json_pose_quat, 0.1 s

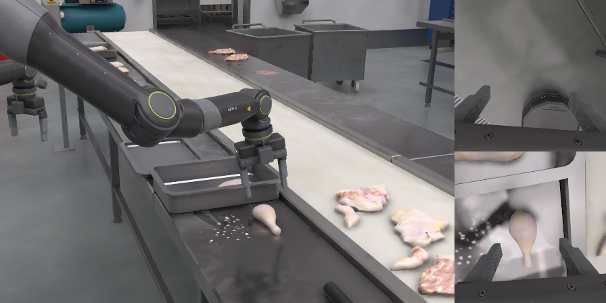R 537 -597 935, 11 -13 -99, 64 -75 17, 80. L 641 234 922, 0 0 -100, 0 -100 0, 110. Camera -651 -1046 1455, 86 40 -32, 42 -91 1
{"right": {"position": [0.537, -0.597, 0.935], "rotation": [0.081, 0.936, 0.342, 0.028], "gripper": 0.080}, "left": {"position": [0.641, 0.234, 0.922], "rotation": [0.001, -1.000, 0.000, 0.001], "gripper": 0.110}}

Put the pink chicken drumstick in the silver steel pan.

{"right": {"position": [0.536, -0.596, 0.902], "rotation": [0.082, 0.936, 0.342, 0.027]}}
